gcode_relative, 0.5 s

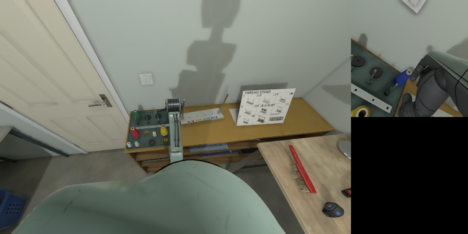R 572 291 194, 6 4 -100, 87 50 7, 20, tips 22 27 129, 23 81 130, 8 52 90, -13 48 80. Base. Head 24 54. Camera 97 30 865, 54 24 -81, 41 -91 0

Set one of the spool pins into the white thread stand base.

G91 G1 X-1.4 Y80.5 Z-35.7 A0.1 B-1.0 C7.1 S16.5
M100 (thumb) 0.2 1.4 -0.1
M100 (index) 0.3 -0.5 0.0
M100 (middle) 0.0 0.3 -0.6
M100 (ring) -0.1 0.5 1.1
